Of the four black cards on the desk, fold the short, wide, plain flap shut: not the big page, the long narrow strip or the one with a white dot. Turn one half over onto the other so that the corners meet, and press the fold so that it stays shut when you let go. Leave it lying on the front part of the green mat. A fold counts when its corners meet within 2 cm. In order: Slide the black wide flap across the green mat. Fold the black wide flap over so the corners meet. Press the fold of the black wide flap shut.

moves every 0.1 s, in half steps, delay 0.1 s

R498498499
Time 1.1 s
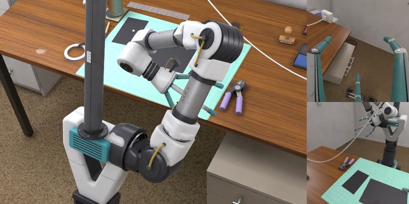C549 R524817515580550466454515413175t500404700i583548700m417548700e529733500

B495500500
B482500500
B468500500
B463500500
B471500500
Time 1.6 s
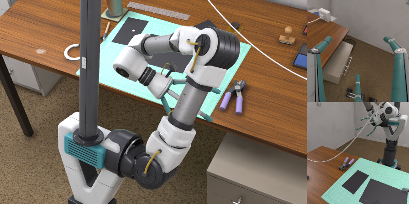C549 R520817508580550466453515413175t500404700i583548700m417548700e526733494

B486500500
hold
hold
hold
R496498499
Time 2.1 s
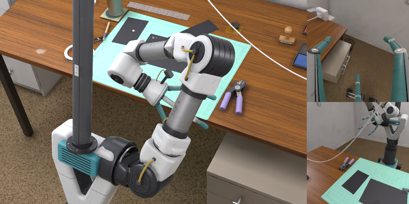C549 R517818503580550466454515413175t500404700i583548700m417548700e523733488

R498502507498496500500t500506500i495497500m505497500
R498504517494490499500t500512500i490494500m510494500
R497508532485480499500t500512500i490494500m510494500
R499512546480472501500t500511500i491495500m509495500e489514538
R500518560476464502500t500511500i490495500m510495500
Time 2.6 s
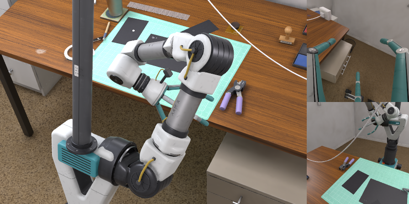C549 R517818506582549469459511410155t500416700i573542700m427542700e522734490

R500520566474458502500t500511500i490495500m510495500
R500520568471456501500t500511500i491495500m509495500
R501520570471456501500t500511500i491494500m509494500e479510532
R503520569471456501500t500511500i491494500m509494500e470498520
R503518569471456501500t500511500i490494500m510494500e473496515
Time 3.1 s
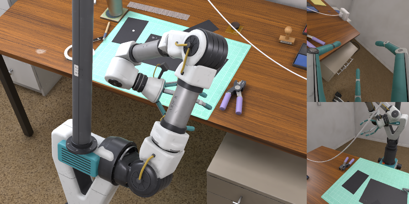C549 R519822520588545483485493401120t500435700i558533700m442533700e519737498

R503518569471454501500t500511500i490494500m510495500
R503520569471454501500t500511500i490494500m510494500
R503520569471456501500t500511500i490494500m510494500
R503520569472456503500t500512500i490494500m510494500
R503518569472456503500t500512500i490494500m510494500
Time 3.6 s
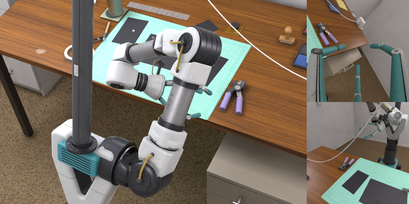C549 R520826533590544499511476404087t500451700i544525700m456525700e516738502

R505518569472456503500t500512500i489494500m510494500
R505518569471454501500t500512500i489494500m511494500
R505518569471454501500t500512500i489494500m511494500e520510497
R505518571471454501500t500506500i495497500m509495500e530516497
R505516571471456501500t500504500i495497500e538522497
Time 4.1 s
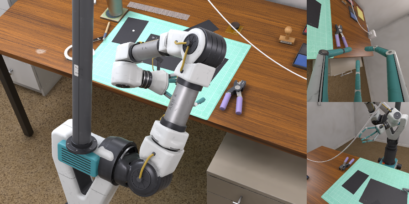C549 R521831550586547518541456420046t500472700i526515700m474515700e519741503

R505516571471456501500t500504499i495497499m504498499
R507518570471456501500t500510498i488493497m510494497
R505516571471456501500t500500499i499500500m501500500
R507516570471456501500t500497501m498501501
R507516570472454503500
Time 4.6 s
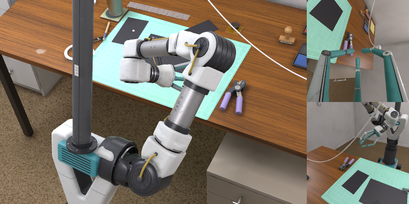C549 R522835565579553532561443445030t500478698i518511699m482511699e525744502

R508516572472454503500
R508516572472454503500
R508516572471456501500
R508516572471456501500
R508516572471456501500e533526494
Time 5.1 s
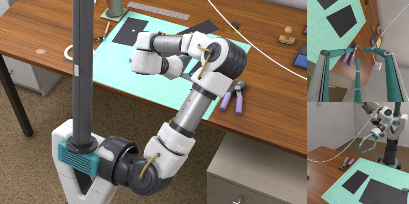C549 R523839580567562542574436477037t500475700i522513700m479512700e532748500

R508516574471454501500e532526494
R508514574471454501500
R508516574472454503500
R508516574472456503500
R509514576472456503500
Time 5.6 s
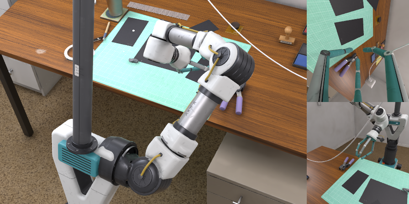C549 R524844594553571546576436512037t500475700i522513700m479512700e538753499

R509516576471456501500
R509518576471454501500
R509522572471454501500
R512536565472454503500
R514550558474456502500
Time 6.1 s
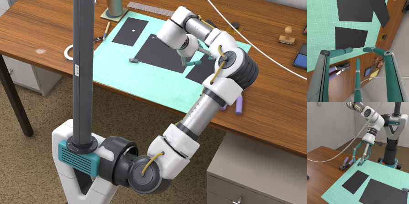C549 R525848609538581544568443546037t500475700i522513700m479512700e542761503

R516564548474458502500
R516570539475460500500
R513562528480466501500
R511548520485474499500
R507526511492484500500
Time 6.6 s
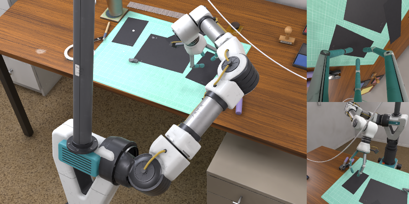C549 R528860617527588538554453570037t500475700i522513700m479512700e544774510

hold
R498502500
hold
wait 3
R495494497
hold
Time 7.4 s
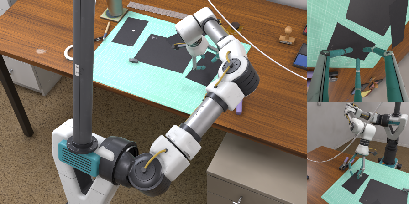C549 R529864618524590537549456575037t500475700i522513700m479512700e544777511

hold
R496496499
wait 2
R498498499
R498504499e495500505
R498508499e497504505
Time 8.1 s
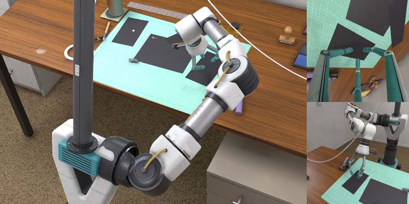C549 R528863618524590537549456575037t500475700i522513700m479512700e544777511

R498510499
R497512497
R497512497
R497512497
R498510499
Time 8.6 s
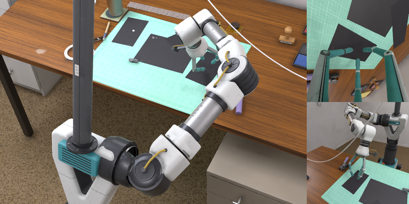C549 R528866618524590537549456575037t500475700i522513700m479512700e544777511

R498512499
R498512499
R496512499
R495512497
R498512499
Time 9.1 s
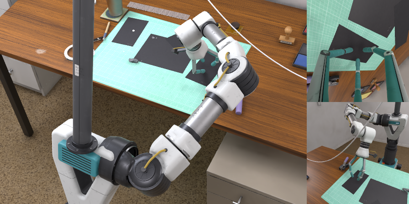C549 R528869618524590537549456575037t500475700i522513700m479512700e544778511

R498512499
R498512499
R498498499t500499500
hold
hold
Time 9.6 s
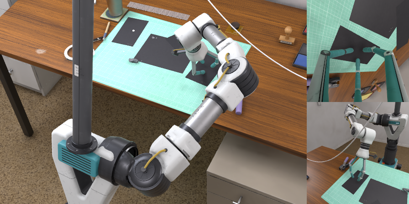C549 R528870617524590537549456575036t500477699i522513700m479512700e544779512

Rt500497501
hold
R498496499
Rt500497500
R495498495
R489500488
R478500479
R467500467
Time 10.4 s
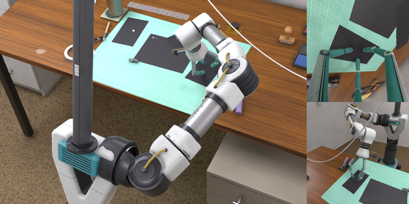C549 R528870617524590537549456575038t500474699i522513700m479512700e544779511

R455500451t500498501
R444500440
R435500429
R430500425t500496501
R427502421
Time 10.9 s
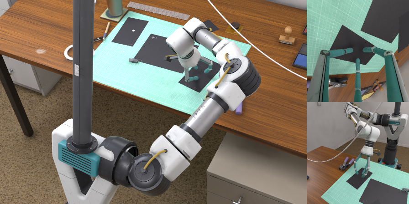C549 R520870608524590537549456575037t500476699i522513700m479512700e545775509

R426500419
R426500419t500495501
R425500420
R425500422
R427502423t500494501
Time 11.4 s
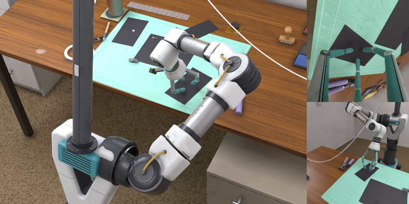C549 R506870593524589538549455575037t500476699i522513700m479512700e545770506

R435502429
R444502440
R457502453
R467500467t500493502
R481500480
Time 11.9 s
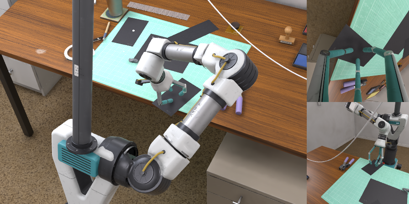C549 R495870581524590537549455575037t500476699i522513700m479512700e542767507

hold
Rt500493502
Rt500492502
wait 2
R498498500
R498496500
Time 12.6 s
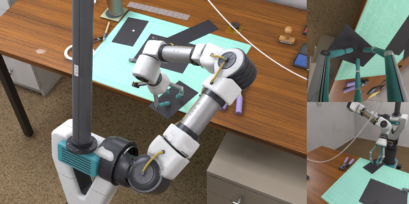C549 R492870578524590537549456575037t500476700i522513700m479512700e541766507

R498486500t500492501
R498476499
R495466497503502497500
R490458492507504494500t500502500
R478460479514508488500t500506499
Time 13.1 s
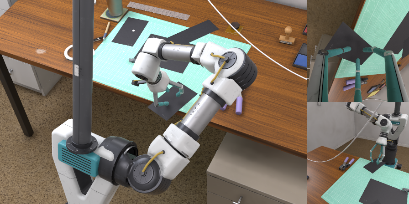C549 R492867577524590537549456575042t500468701i522513700m479512700e541765506

R467468465520512483500t500506499
R450480446527516477500t500504499
R436494433531518476500e384450557
R430508427533518475500
R430522427531516476500
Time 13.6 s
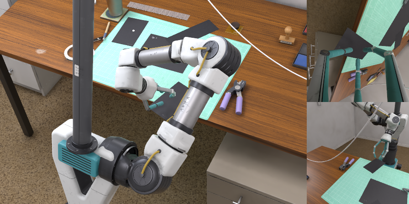C549 R486862571537581546549441564038t500474700i522513700m479512700e530756510

R441540438528514479500
R456552453522512482500
R475556473516508488500
R491554490
R508540506
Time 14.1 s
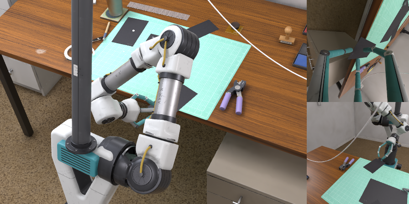C549 R477869560552565555545424547038t500474699i522513700m479512700e502757526

R519528520
R528514530
R534506537
R536500538
R536496536
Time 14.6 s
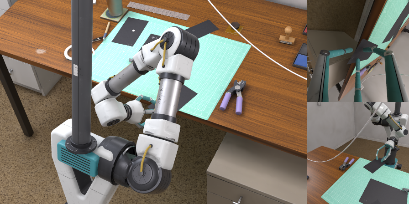C549 R481874565553564556545423546038t500474699i522513700m479512700e502761529

R526492529
R517486518t500503500i498498500m503498500
R506484509t500503499i497498499m504498499
R498482500t500507498i491495497m509495497
R495482497t500504500i497498500m503498500
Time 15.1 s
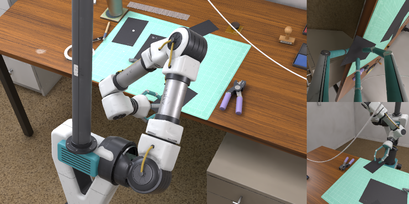C549 R486872570552564556545424546032t500477699i519511699m482511699e508760526

R495482495i498499501m502499501e498484490
R495482497t500502502i499499502m501499502e502488491
R495482497t500504500i497498500m503498500e500490492
R495484497t500505500i496498500m504497500
R495486497t500506500i496498500m505498500
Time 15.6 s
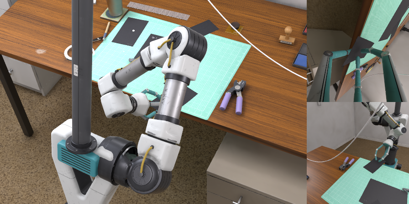C549 R485869569552564556545423546019t500483699i514508699m487508699e508757524

R495488497i496498500m504498500
R495490497t500505500i496498500m504498500
R495490497t500505500i496498500m504497500
R495490497t500505500i496498500m504497500
Rt500505500i496497500m504497500
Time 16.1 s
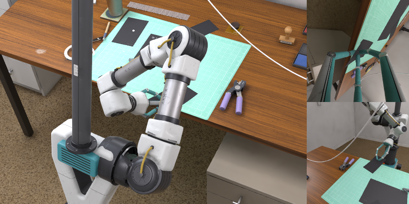C549 R485867569552564556545423546005t500491700i508505700m493504700e508756523

Rt500506500i496497500m505497500
R498498499t500507499i495497499m506497499
Rt500503499i495496499m506496499
Ri494495499m506495498
hold
Ri494495499m505496499
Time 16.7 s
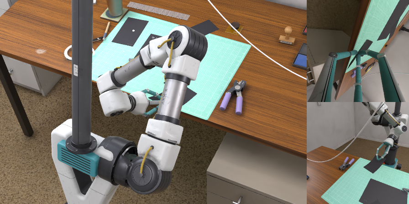C549 R485867569552564556545423546000t500492701i505504700m496504701e508756523

Rt500508497i494496497m507495497
R498494499t500512495i489493494m512492494
R498488499t500517493i483490491m518490491
R500472500497500503500t500516494
R501450504493498506500
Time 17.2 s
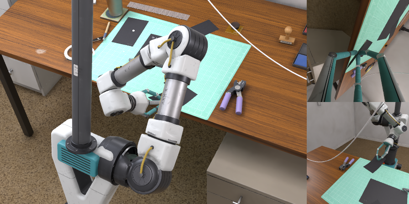C549 R485867568552564556545423546000t500493700i504504700m497503701e508755523

R506426509488496511500
R512402514481492515500
R515392519476488520500
R518394524471484524500
R521406528469482526500
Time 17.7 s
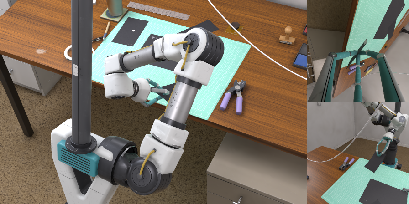C549 R486854570546573551548431554000t500493700i504504700m497503701e521749510

R524426531467482525500e595526433
R525442533465482525500e579536454
R523454534463480526500e564544474
R523460534463480526500
R523464534463480526500
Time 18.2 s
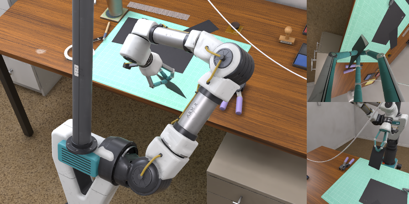C549 R490840575527589537551454573000t500493700i504504700m497503701e539752497

R523470534463482524500
R520478532463482524500
R517484527468486520500
R513490519475488514500
R507494513483492508500
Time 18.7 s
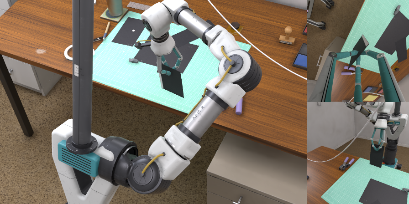C549 R493836580508599515546483587000t500494700i504504700m497503701e544761500

hold
hold
hold
hold
hold
hold
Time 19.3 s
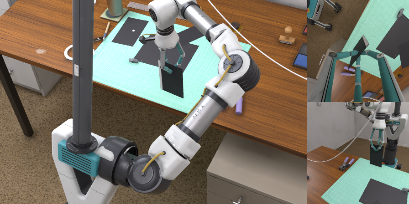C549 R494836581504600508544491590000t500494700i504504700m497503701e543764503

R498498500
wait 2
R498502500498496499500
R496506501497492495500
R496512501496488493500
R494518501496488491500
R496522499503492489500
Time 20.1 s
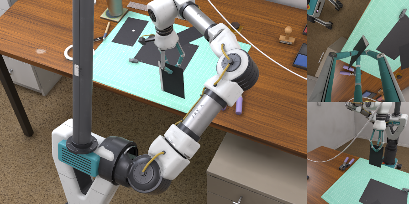C549 R494837581506600507540491591000t500494700i504504700m497503701e543764504

R496524499512494489500e501496496
R498522499523498486500e506490484
R497520497531500484500e510482473
R497522497537500483500e508482473
R496526499539500482500e504478474
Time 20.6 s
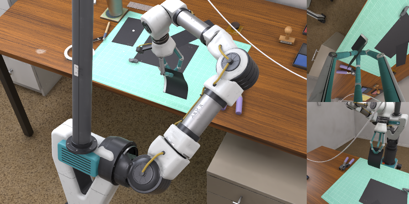C549 R495841582515597518536478591000t500494700i504504700m497503701e542762503

R498530499541500482500e503482479
R498536500540500480500e497484488
R499546506540498480500e490488500
R503552512538498480500e488496511
R501550514533498484500e484502520
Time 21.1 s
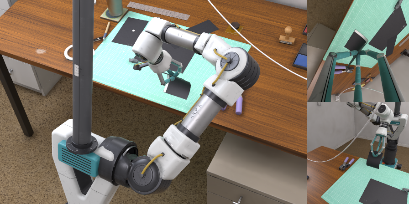C549 R496848584527586543531450581000t500493700i504504700m497503700e542758499

R503544514528500487500e489506521
R500530510519500493500
hold
hold
hold
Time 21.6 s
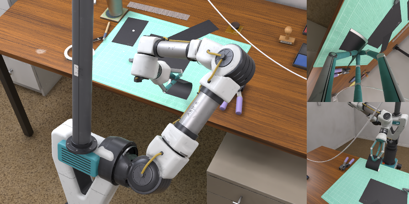C549 R497854587532577555527437572000t500493700i504504700m497503700e539758503

hold
hold
R507508513505500497500
R514518525511502493500
R522532538514502490500
R522538540516502490500
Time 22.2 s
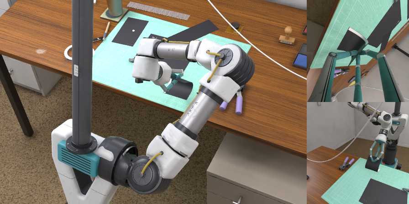C549 R499856590533574558526434570000t500493700i504504700m497503700e539759504

R518540531515502492500
R511538518515500492500
R503536505513500493500
R498534499513500493500
R494530491509500496500
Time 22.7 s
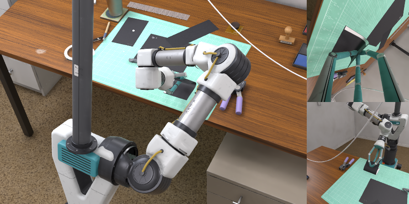C549 R502863595538567564523426563000t500493700i504504700m497502700e537763509

R488528484
R486524479
R486520477
R489516480
R492510485m516490492
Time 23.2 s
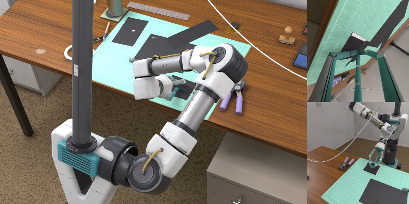C549 R500869592538564566522424561000t500493700i504504700m497503700e536767513

R494504491495502503500t500510496i489493495m511493494e503496497
R495498495485502508500t500505498i496496497m504497497e512492489
R497492497477504514500t500495499i506502499m494503499
R500492498468504520500t500500499i502500499m497501499
R500490502465504523500t500495499i507502500m492503500
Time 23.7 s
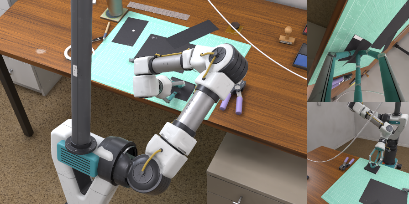C549 R499870590537571560526430566004t500490700i506505699m494504699e536766512

R498486500463504524500t500497500
R497488503463502524500t500490500i512504501m490505501
R497492505461502526500t500497500i508502500m497502500
R499494504461502526500t500494500i511505500m495503500
R499496504460502529500t500498500m498501500
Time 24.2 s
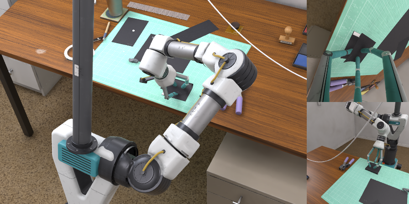C549 R499870589525588539537454580023t500483699i517509699m485508700e542768508

R501500506458502529500t500492500i511506500m493504500
R502504508458502529500t500490500i513507500m491506500
R502508508459502527500t500491500i511506500
R502510508465502523500i507504500e497548528
R501510506470502520500
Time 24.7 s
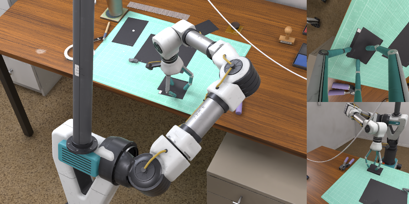C549 R499871588508599513545485588051t500470700i532518699m475515700e545777510

R499506506477500514500t500501500i503502500m502498500
R499504502t500506499i494497499m508495498
R498502500493500504500t500510497i487493498m513492496
R498496500t500512497i484491498m513492496
R498488499i490494499m507496499
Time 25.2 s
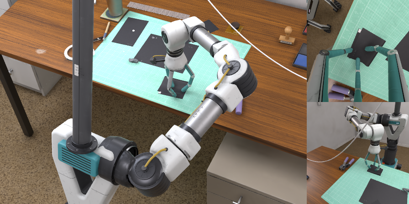C549 R499873589500600500545500589034t500477698i525515698m484509697e544782513

R498476500t500503501i497498501m502499501
R498464500m499501502
R500454502i502501501
R501448504t500501501m499501501
R502442508m499501501
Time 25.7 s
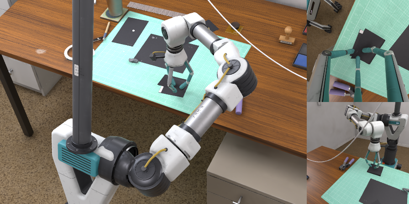C549 R499867589500600500546500589025t500482698i520512698m488507698e544781513

R502436510t500500501i501501501m498501501
R503428514t500495501i504502501m494503501
R506422517t500486501i508505501m486507501e484472502
R513426530t500481500i511506500m482510500
R518436541i509505500m486508500
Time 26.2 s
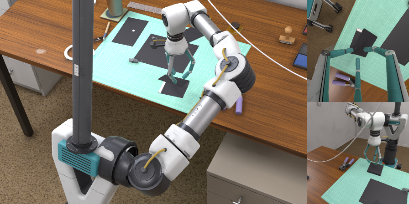C549 R500855591500600500545500589043t500473700i526515699m478513699e542776512

R522452546t500493500
R518468541t500498500
R513482528
hold
hold
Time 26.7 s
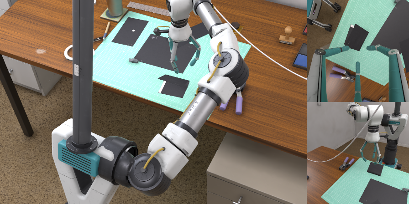C549 R504847599500600500546501589063t500462700i533519699m467519699e538774516

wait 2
R493508506500498500500
R487520514500494500500
R479540524500490500500
R474554529500488500500
R473558515502490500500
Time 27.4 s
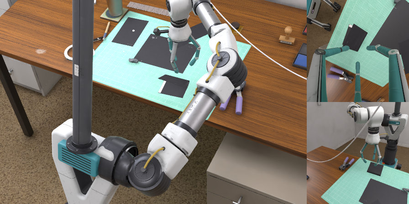C549 R503850601500600500543501590063t500462700i533519699m467519699e536776518

R475558498502492500500
R478552479
R480550470e515514494
R485552471
R488552476
